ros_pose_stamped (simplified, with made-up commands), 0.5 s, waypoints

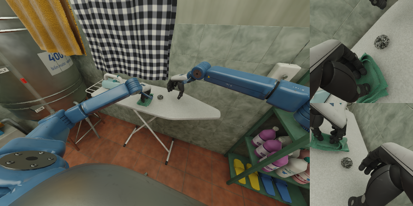R 808 142 985, 5 9 -99, 54 83 11, 80, tips 21 16 177, 30 117 178, 6 117 178, -18 118 173, -39 121 155. L 740 366 914, 17 20 -97, -99 2 -17, 24, tips 21 -44 176, 30 -89 178, 6 -89 178, -18 -90 173, -39 -93 155. Camera 137 34 1459, 70 28 -66, 37 -93 0
right_pose: {position: {x: 0.8078, y: 0.1423, z: 0.9845}, orientation: {x: 0.285, y: 0.957, z: 0.052, w: 0.011}}
right_gripper: {position: 0.0798}
right_thumb: {thumb_x: 0.0210, thumb_y: 0.0160, thumb_z: 0.1771}
right_index: {index_x: 0.0299, index_y: 0.1172, index_z: 0.1780}
right_middle: {middle_x: 0.0058, middle_y: 0.1169, middle_z: 0.1779}
right_ring: {ring_x: -0.0176, ring_y: 0.1179, ring_z: 0.1727}
right_little: {little_x: -0.0393, little_y: 0.1209, little_z: 0.1553}
left_pose: {position: {x: 0.7395, y: 0.3660, z: 0.9136}, orientation: {x: -0.699, y: 0.703, z: 0.009, w: 0.131}}
left_gripper: {position: 0.0239}
left_thumb: {thumb_x: 0.0208, thumb_y: -0.0437, thumb_z: 0.1764}
left_index: {index_x: 0.0297, index_y: -0.0888, index_z: 0.1779}
left_middle: {middle_x: 0.0059, middle_y: -0.0890, middle_z: 0.1777}
left_ring: {ring_x: -0.0178, ring_y: -0.0901, ring_z: 0.1727}
left_little: {little_x: -0.0392, little_y: -0.0929, little_z: 0.1551}

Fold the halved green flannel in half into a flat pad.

right_pose: {position: {x: 0.8076, y: 0.1423, z: 0.9848}, orientation: {x: 0.285, y: 0.957, z: 0.052, w: 0.012}}
right_gripper: {position: 0.0800}
right_thumb: {thumb_x: 0.0208, thumb_y: 0.0159, thumb_z: 0.1771}
right_index: {index_x: 0.0299, index_y: 0.1176, index_z: 0.1780}
right_middle: {middle_x: 0.0058, middle_y: 0.1171, middle_z: 0.1779}
right_ring: {ring_x: -0.0177, ring_y: 0.1176, ring_z: 0.1727}
right_little: {little_x: -0.0392, little_y: 0.1208, little_z: 0.1553}
left_pose: {position: {x: 0.7450, y: 0.3651, z: 0.9146}, orientation: {x: -0.682, y: 0.719, z: 0.001, w: 0.135}}
left_gripper: {position: 0.0429}
left_thumb: {thumb_x: 0.0220, thumb_y: -0.0314, thumb_z: 0.1765}
left_index: {index_x: 0.0297, index_y: -0.0951, index_z: 0.1778}
left_middle: {middle_x: 0.0059, middle_y: -0.0959, middle_z: 0.1777}
left_ring: {ring_x: -0.0179, ring_y: -0.0967, ring_z: 0.1727}
left_little: {little_x: -0.0391, little_y: -0.0996, little_z: 0.1551}
